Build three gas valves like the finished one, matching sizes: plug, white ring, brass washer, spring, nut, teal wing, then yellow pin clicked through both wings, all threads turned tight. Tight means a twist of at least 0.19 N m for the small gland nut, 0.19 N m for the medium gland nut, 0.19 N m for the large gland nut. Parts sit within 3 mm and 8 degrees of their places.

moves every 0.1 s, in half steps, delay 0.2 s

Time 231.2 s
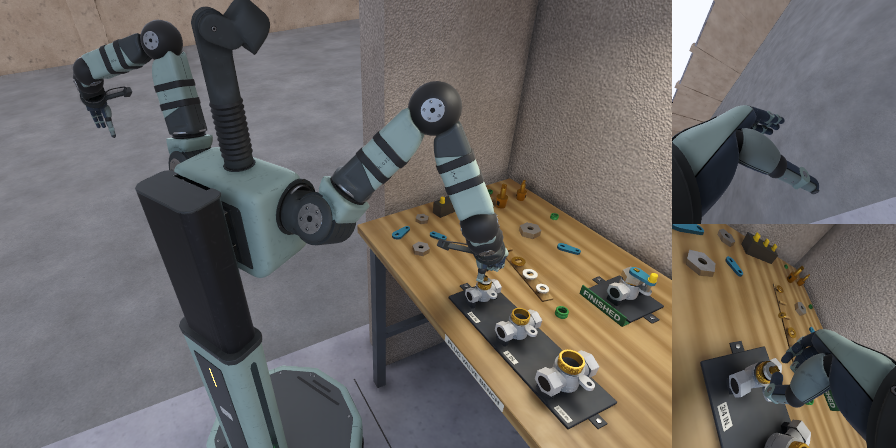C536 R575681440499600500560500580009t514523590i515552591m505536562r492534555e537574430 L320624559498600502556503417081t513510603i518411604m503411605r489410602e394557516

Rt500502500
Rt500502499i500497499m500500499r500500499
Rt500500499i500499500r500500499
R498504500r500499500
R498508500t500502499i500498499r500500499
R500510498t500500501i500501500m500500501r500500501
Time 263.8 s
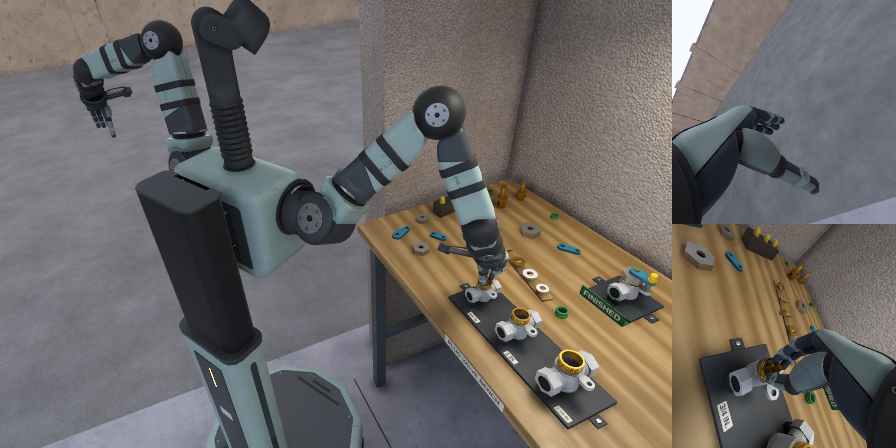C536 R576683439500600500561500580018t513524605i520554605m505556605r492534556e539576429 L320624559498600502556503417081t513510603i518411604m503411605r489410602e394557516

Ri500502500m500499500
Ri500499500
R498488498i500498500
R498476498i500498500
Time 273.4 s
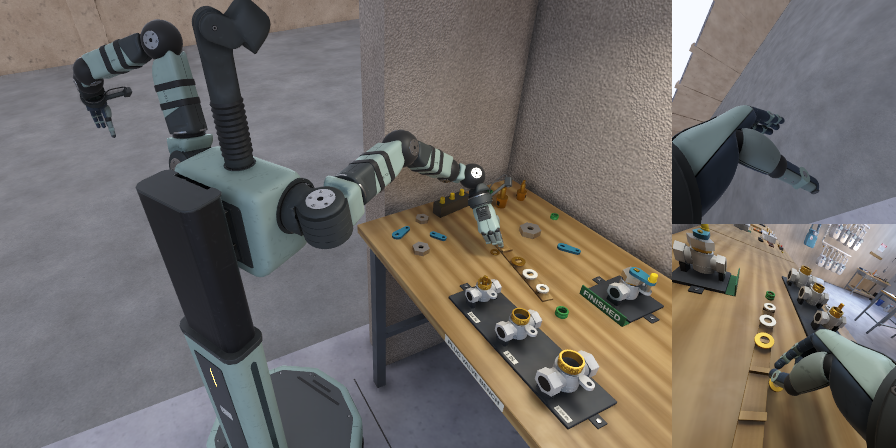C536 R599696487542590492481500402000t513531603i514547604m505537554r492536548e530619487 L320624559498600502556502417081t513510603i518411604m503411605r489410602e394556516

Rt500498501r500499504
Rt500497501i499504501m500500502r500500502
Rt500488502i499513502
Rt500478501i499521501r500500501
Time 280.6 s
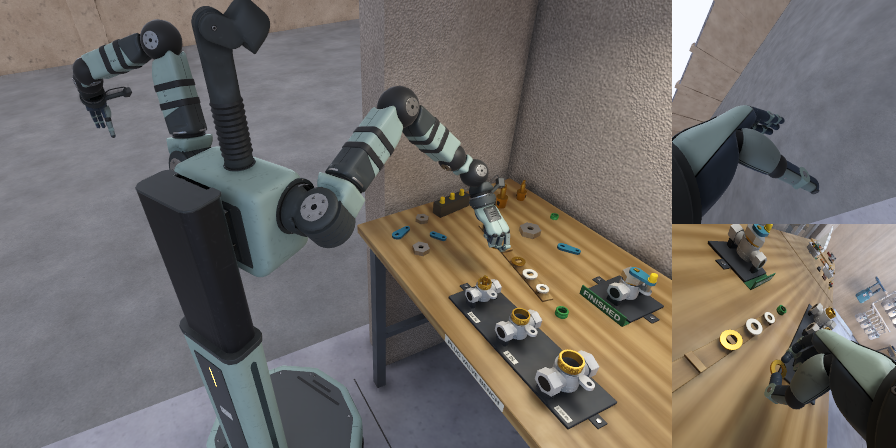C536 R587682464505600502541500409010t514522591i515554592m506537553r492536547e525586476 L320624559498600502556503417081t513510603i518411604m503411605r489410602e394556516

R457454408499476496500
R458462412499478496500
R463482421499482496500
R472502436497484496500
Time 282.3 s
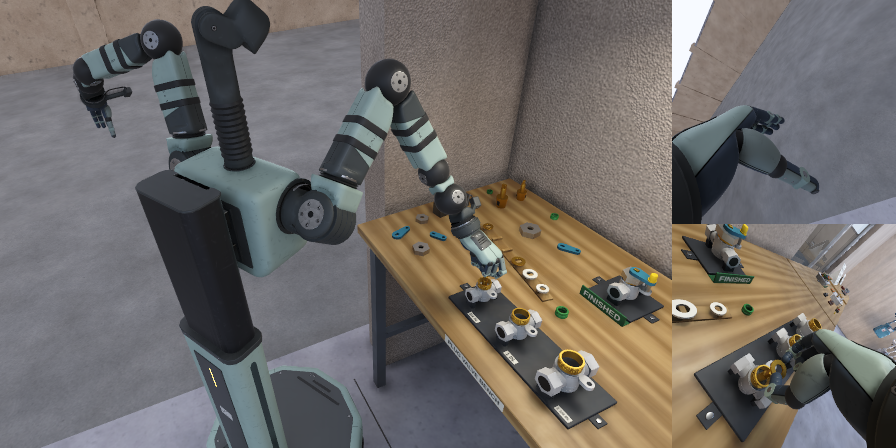C536 R576680439509600503560497420010t514522591i515554592m506537553r492536547e520573465 L320624559498600502556502417081t513510603i518411604m503411605r489410602e394556516

R500508502504500501500
R501510504507500503500
R501508504
R500504500
R500502498
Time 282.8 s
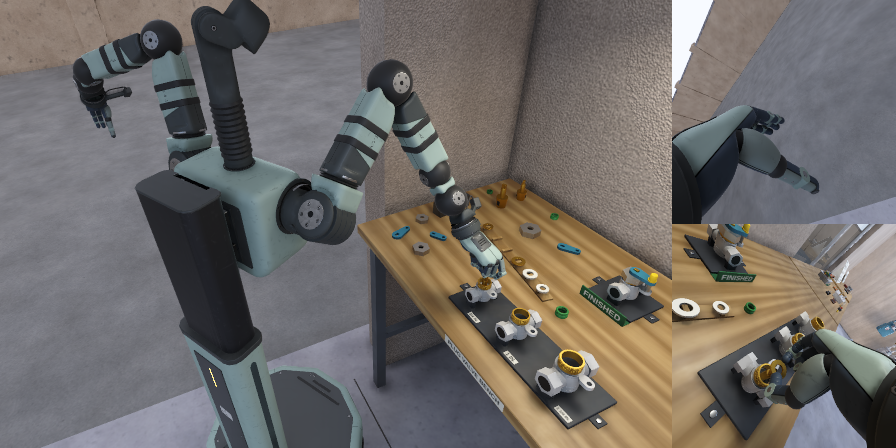C536 R576682440508599506560500420010t514522591i515554592m506537553r492536547e522573464 L320624559498600502556502417081t513510603i518411604m503411605r489410602e394556516

R499506494
R499510492
R499514492
R499516496
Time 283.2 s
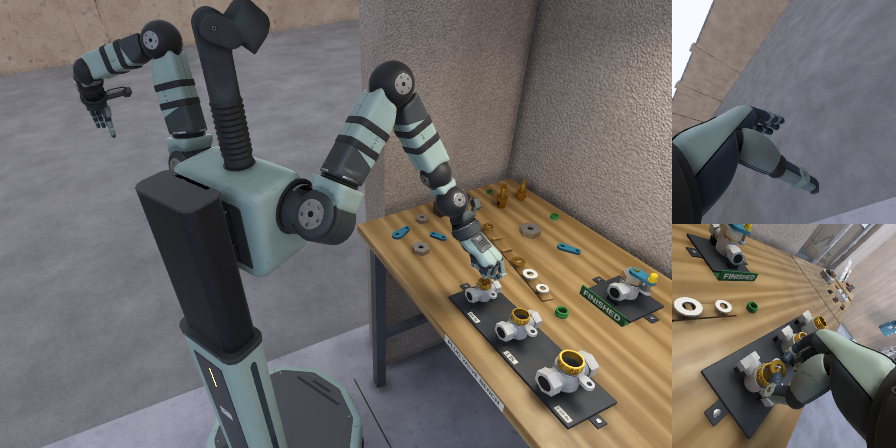C536 R576683440508599506560500420010t514522591i515554592m506537553r492536547e523574464 L320624559498600502556502417081t513510603i518411604m503411605r489410602e394556516

R500518498
R500516498
R502510500502498500500
hold
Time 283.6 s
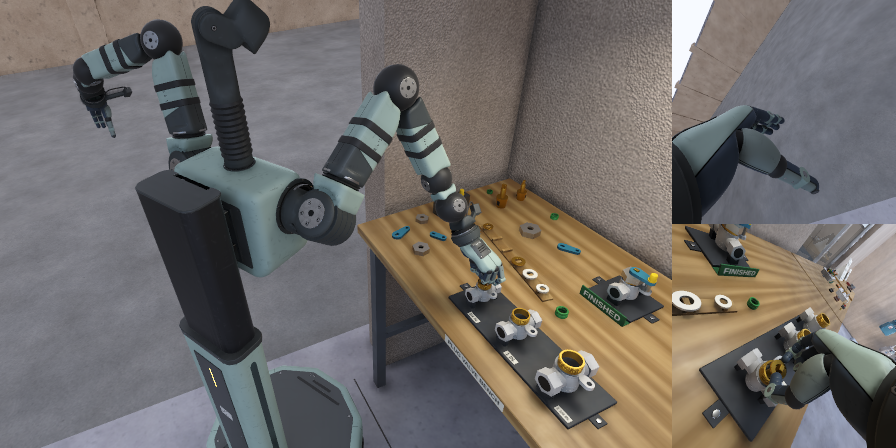C536 R576686440508599506560500420010t515522591i515554592m506537553r492536547e525577466 L320624559498600502556502417081t513510603i518411604m503411605r489410602e394556516

R500500500
R498500498
R497500496
hold
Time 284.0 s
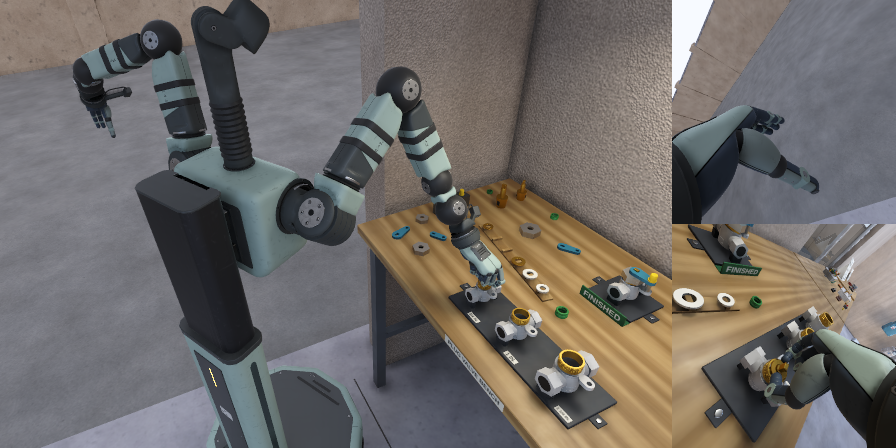C536 R576687440508599507561501421010t514522591i515554592m506537553r492536547e526577465 L320624559498600502556503417081t513510603i518411604m503411605r489410602e394556516

R499498494
R501498494t500505498i502493496r500500499
R501500496
R500500498
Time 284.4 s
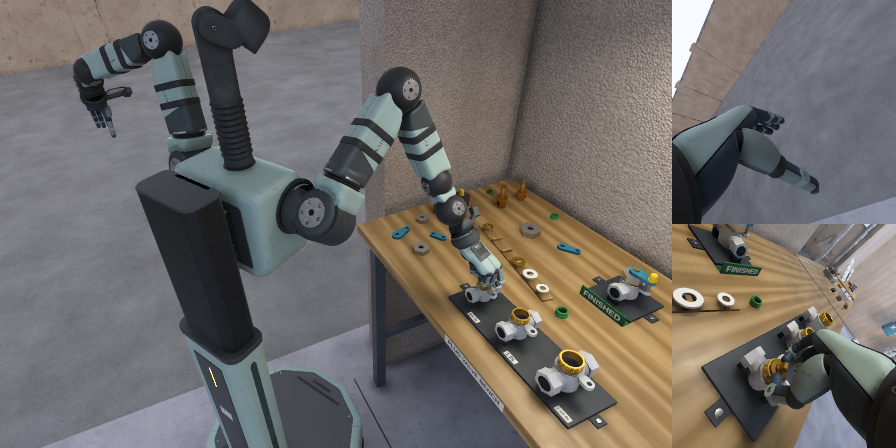C536 R576687440508599507561501421011t515522591i515553592m506537553r492536547e526577465 L320624559498600502556502417081t513510603i518411604m503411605r489410602e394556516

hold
Rt500504498i500495498
Rt500501499i500498499
Rt500499500i500501500
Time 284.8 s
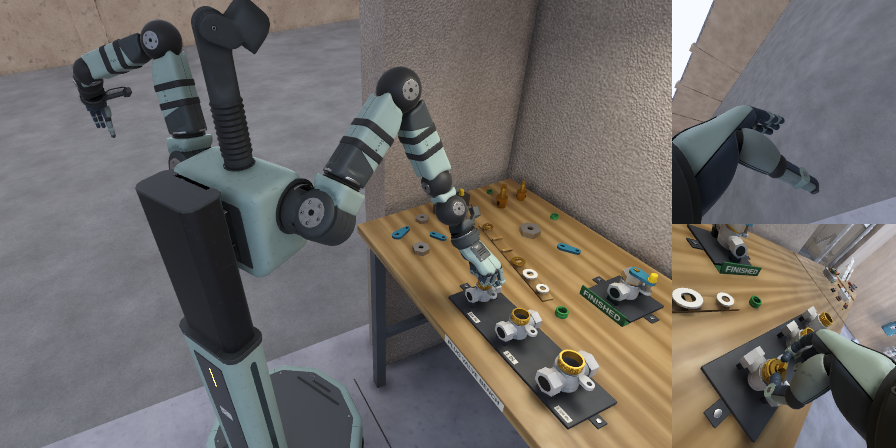C536 R576687439508599507561501421011t515522592i516553591m506537553r492536547e526577465 L320624559498600502556503417081t513510603i518411604m503411605r489410602e394556516

R500500498
Rt500498500i500501500
Rt499497500i499504500m500499503r500499503
Rt499495499i499508500m500500505r500498505
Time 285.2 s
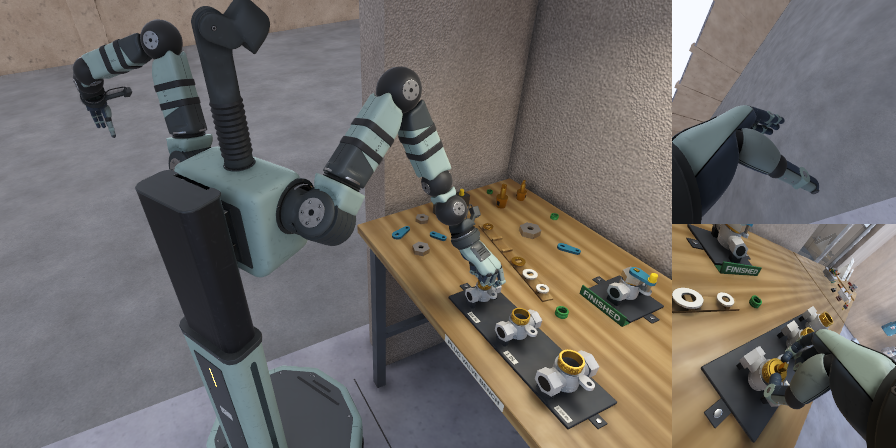C536 R576687440508599507561501421012t515521592i516554591m506537553r492536547e526577465 L320624559498600502556502417081t513510603i518411604m503411605r489410602e394556516

Rt499495500i498508500m500499506r500498506
Rt500497499m500500505r500499505
Rm500500504r500499504
R500500498m500500503
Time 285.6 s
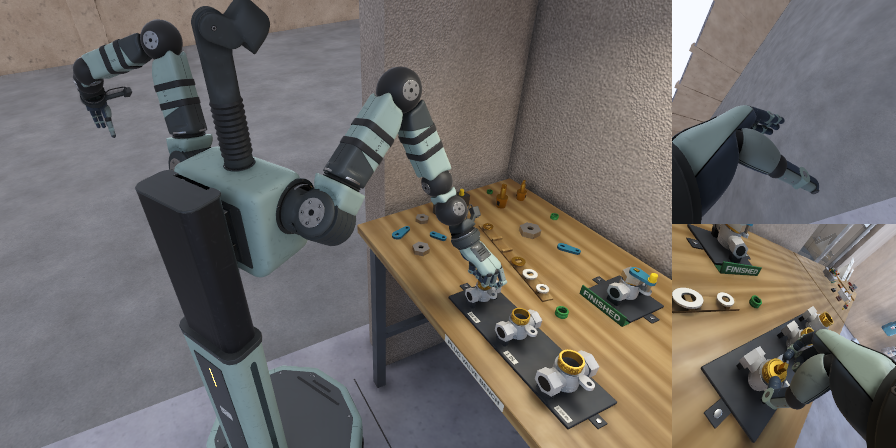C536 R576687440508599507561501421021t514516591i514562591m506536559r492534552e526577465 L320624559498600502556502417081t513510603i518411604m503411605r489410602e394556516

Rr500500502
hold
hold
R489498498
R479496497
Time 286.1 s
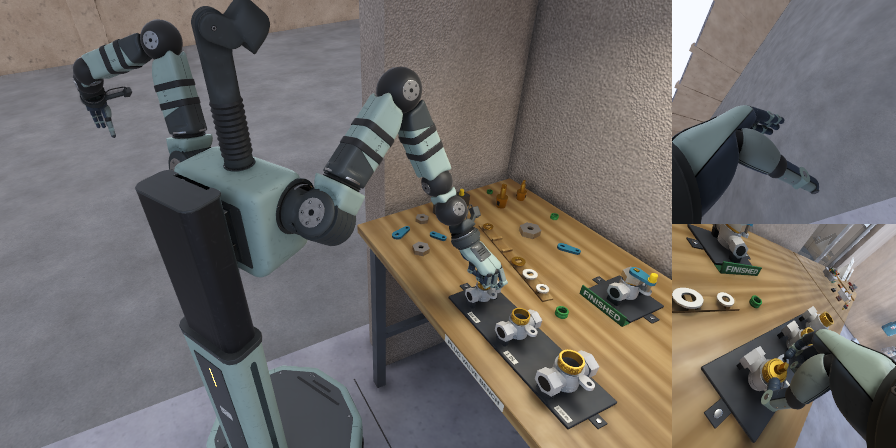C536 R576688440508599507561501421021t514516590i514563591m506536562r492534555e526577465 L320624559498600502556502417081t513510603i518411604m503411605r489410602e394556516

R476496500
R478498503
R487500506
R497500507
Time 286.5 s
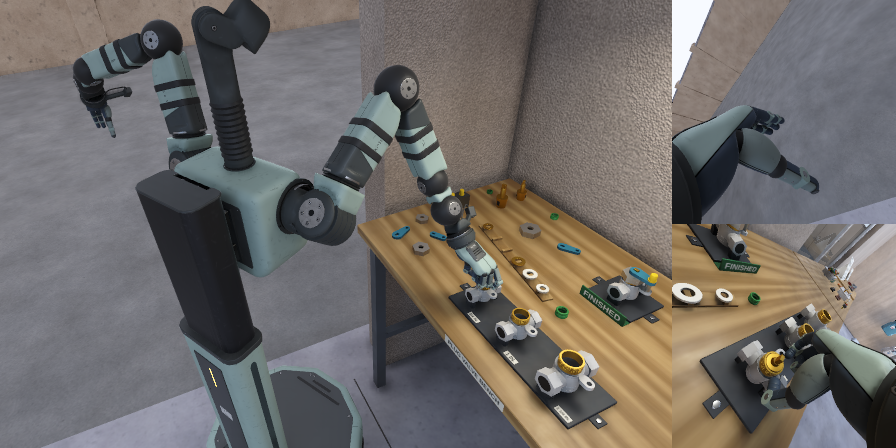C536 R572687440508599507561501421021t514516590i514563591m506536562r492534555e524576466 L320624559498600502556503417081t513510603i518411604m503411605r489410602e394556516

R501502506
R503502504
R503500504500500500500
hold
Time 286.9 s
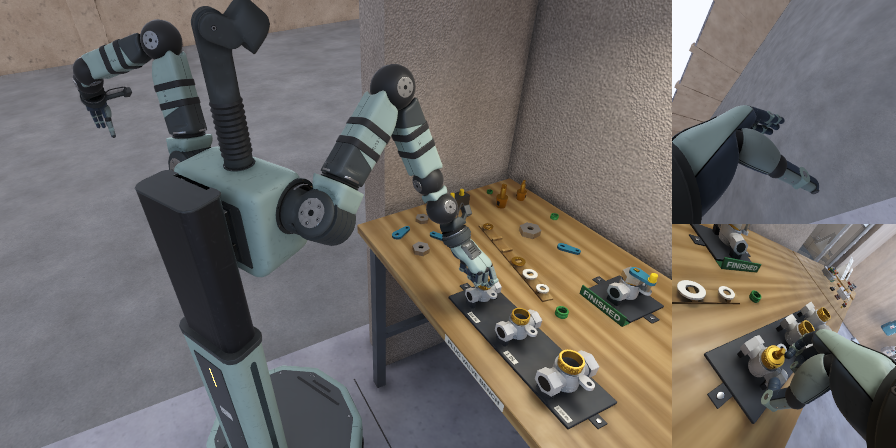C536 R571687441508599507561501420022t514516590i513564592m506536562r492534555e523577467 L320624559498600502556502417081t513510603i518411604m503411605r489410602e394556516

hold
hold
hold
R503496495i501497499
R507494493
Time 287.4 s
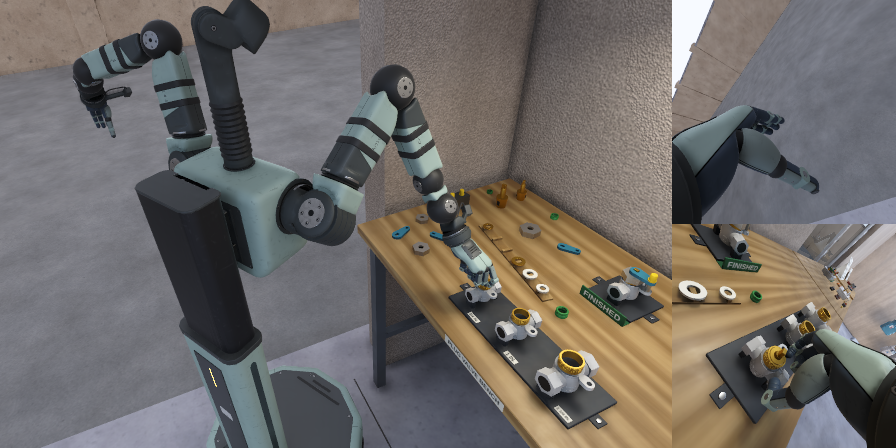C536 R571687441508599507560501420022t514516590i513565592m506536562r492534555e523577468 L320624559498600502556503417081t513510603i518411604m503411605r489410602e394556516

R509496493
R507498495i499500500
R504500497i499501500
R500500502
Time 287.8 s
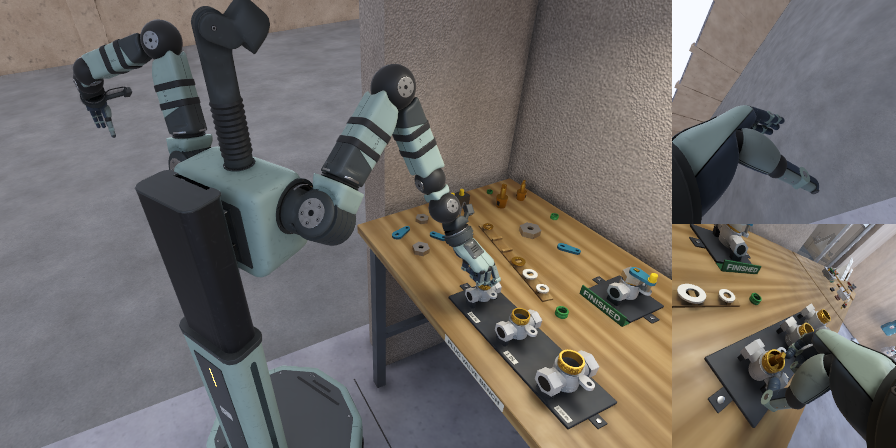C536 R573687441508599507561501421021t514516590i514562591m506536562r492534555e524576466 L320624559498600502556502417081t513510603i518411604m503411605r489410602e394556516

R498500502
R498500502
R498502502
R498500502
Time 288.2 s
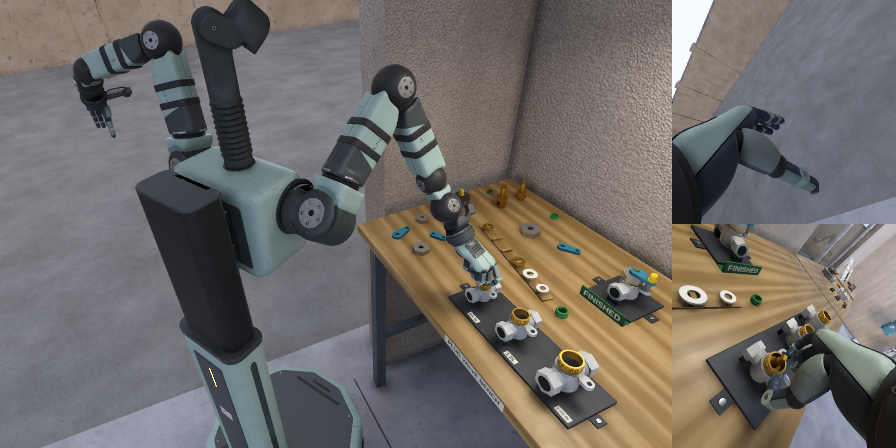C536 R573687441508599507561501420021t514516590i514563591m506536562r492534555e523576467 L320624559498600502556502417081t513510603i518411604m503411605r489410602e394556516

hold
hold
R500498498
R501496496
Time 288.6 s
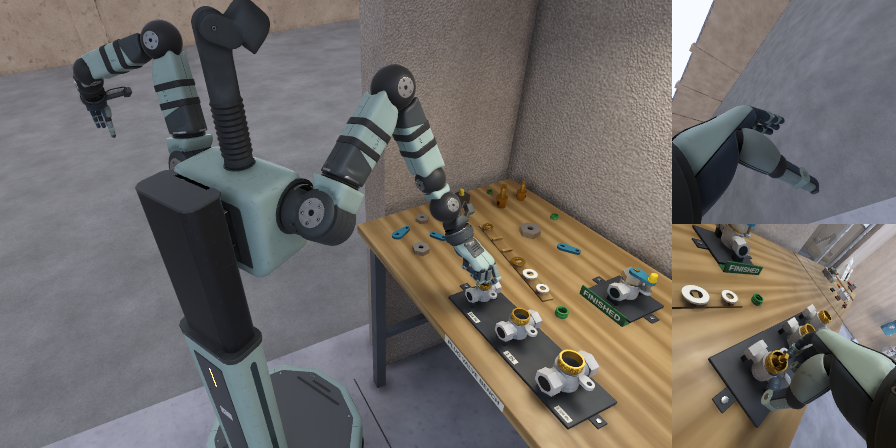C536 R573687442508599507561501420021t514516590i514563591m506536562r492534555e523576467 L320624559498600502556502417081t513510603i518411604m503411605r489410602e394556516

R501492494
R499492494
R499494496
hold
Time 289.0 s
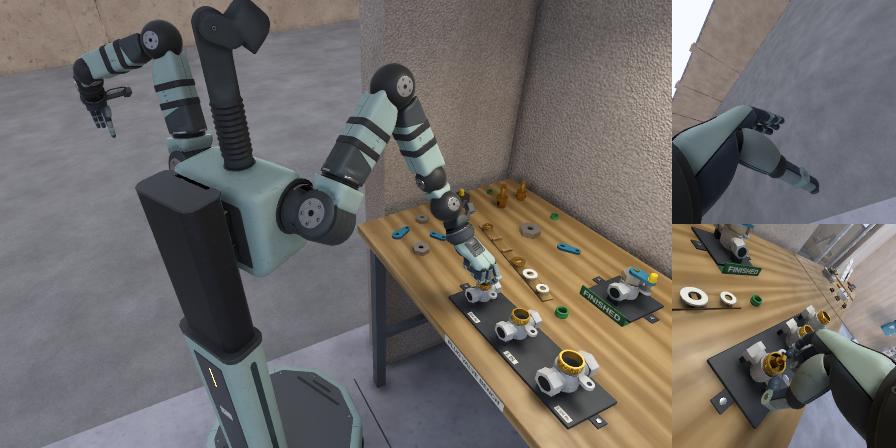C536 R573685442508599507561501420021t514516590i514563591m506536562r492534555e523575466 L320624559498600502556502417081t513510603i518411604m503411605r489410602e394556516

hold
R500500498
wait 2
R500486498
R498470498
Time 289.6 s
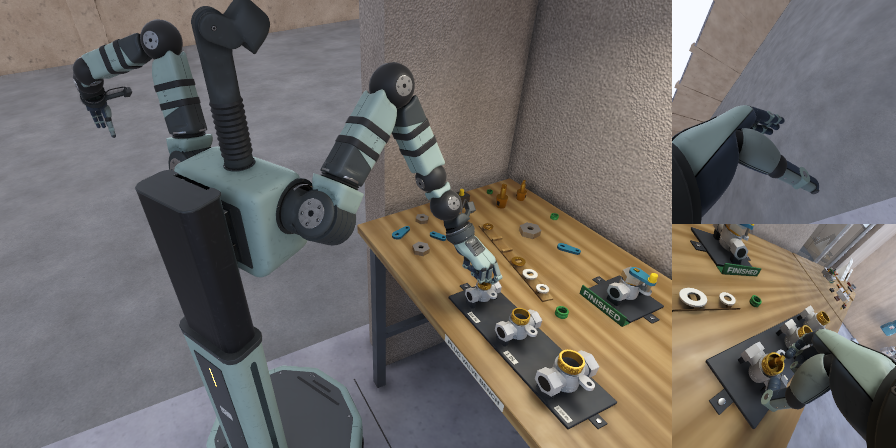C536 R573685442508599507561501420021t514516590i514563591m506536562r492534555e523575466 L320624559498600502556502417081t513510603i518411604m503411605r489410602e394556516

R497464496
R497466496
R500480498
hold
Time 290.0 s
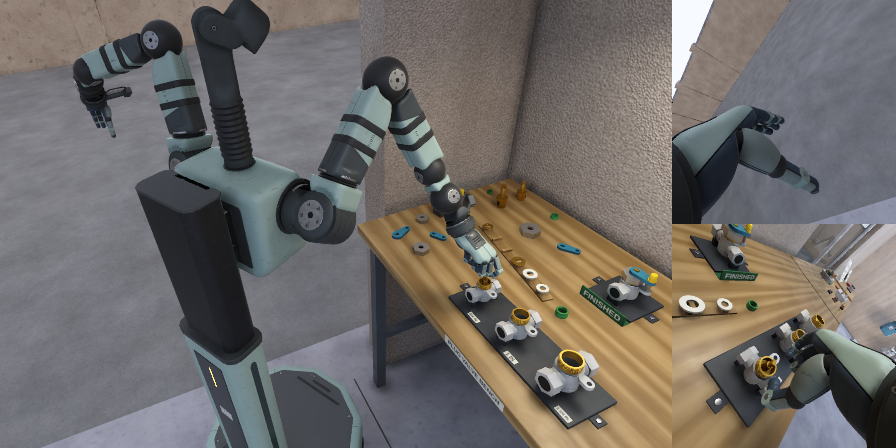C536 R573679441508599507561500421021t514516590i514563591m506536562r492534555e518570464 L320624559498600502556502417081t513510603i518411604m503411605r489410602e394556516

R502500498
hold
hold
Rt500498503i500503505m499500504
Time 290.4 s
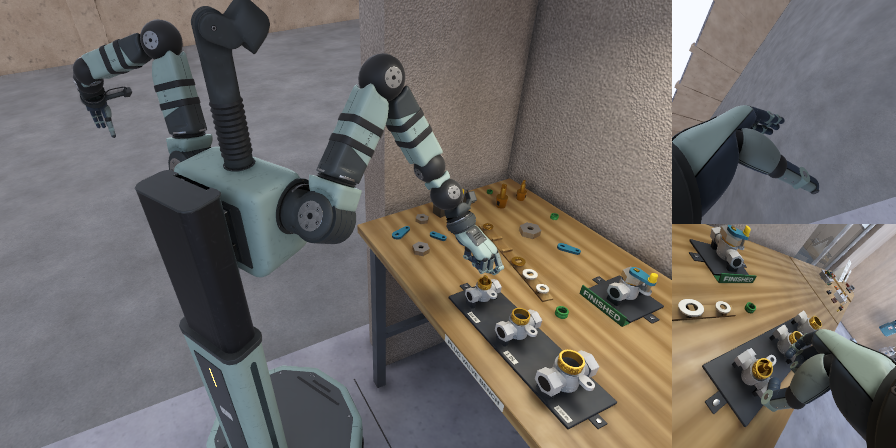C536 R573678441508599507561500421021t514516590i514563591m506536562r492534555e517570463 L320624559498600502556502417081t513510603i518411604m503411605r489410602e394557516

Rt500492510i501511512m499504519
Rt500482514i503520513m499523537
Rt501478510i504521508m500544538
Rt500482504i505512503m500548525
Rt499491499i504506499m502532507
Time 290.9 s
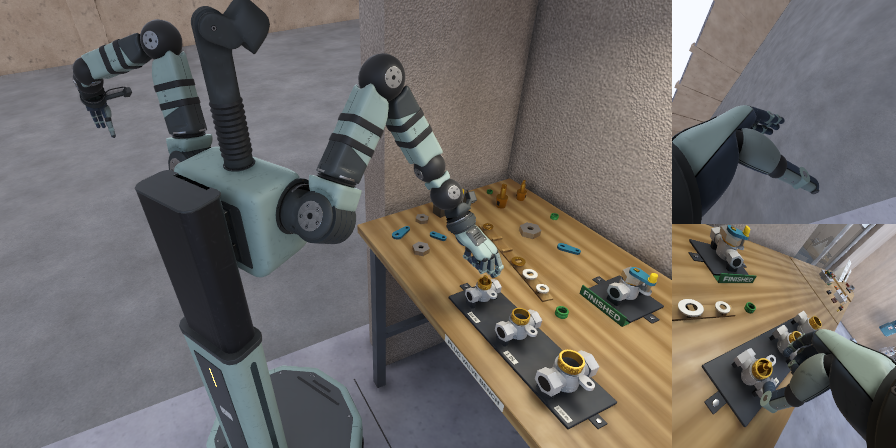C536 R573678441508599507561500421056t514500604i516583605m504554598r492534555e517570463 L320624559498600502556502417081t513510603i518411604m503411605r489410602e394556516

Rt498496499m501517500
hold
hold
R500492498
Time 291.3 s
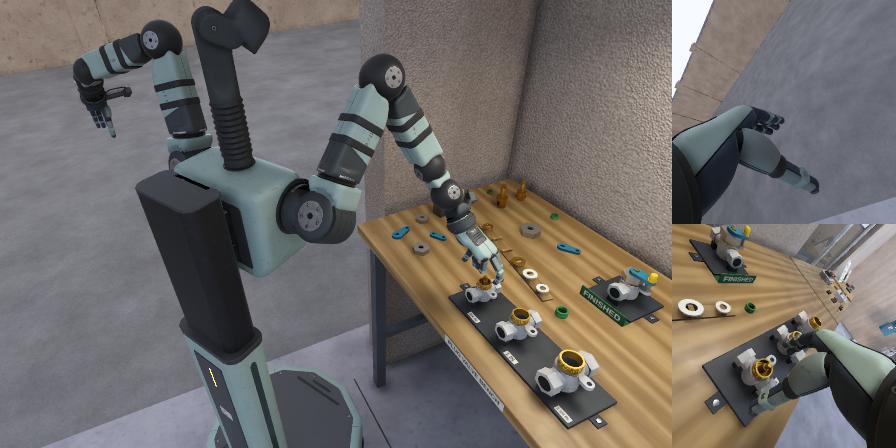C536 R573678441508599507561500421081t513490603i519588604m505587605r492534555e517570463 L320624559498600502556502417081t513510603i518411604m503411605r489410602e394556516

R500484498
hold
hold
hold
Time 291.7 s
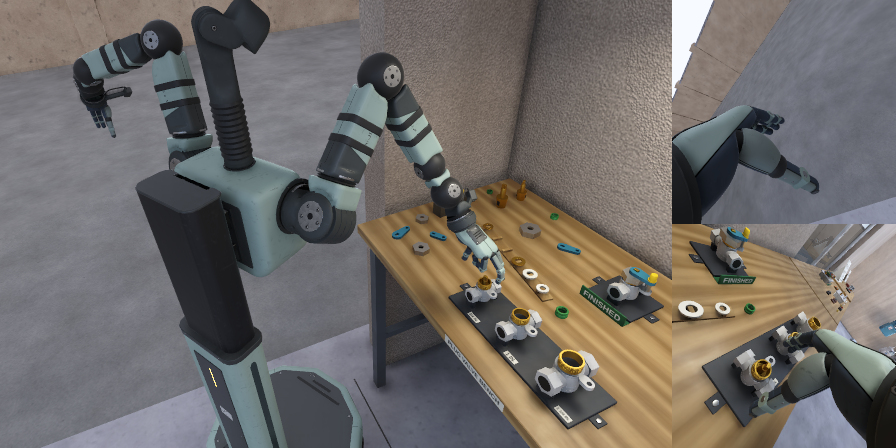C536 R573676441508599507561500421081t512490603i519589604m505590605r492534555e516569462 L320624559498600502556502417081t513510603i518411604m503411605r489410602e394556516

hold
hold
hold
hold
hold
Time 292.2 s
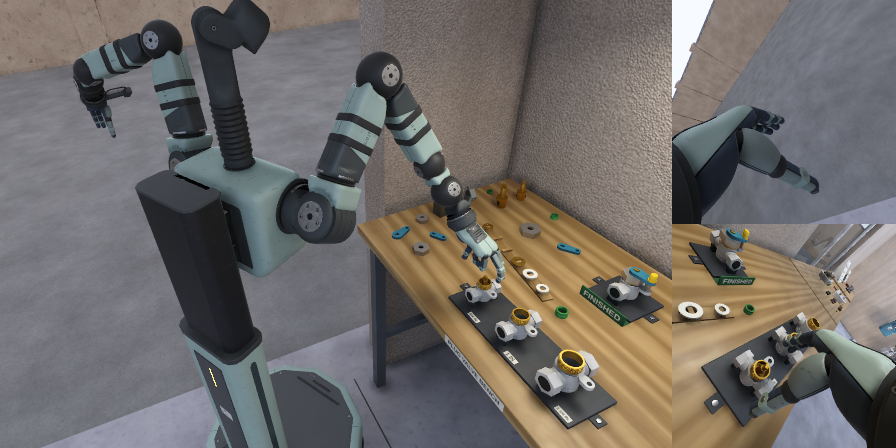C536 R573676441508599507561500421081t512490603i519589604m505590605r492534555e516569463 L320624559498600502556502417081t513510603i518411604m503411605r489410602e394556516

B507499507
B520497519
R502500502 B534495533
B543493541
B547493545
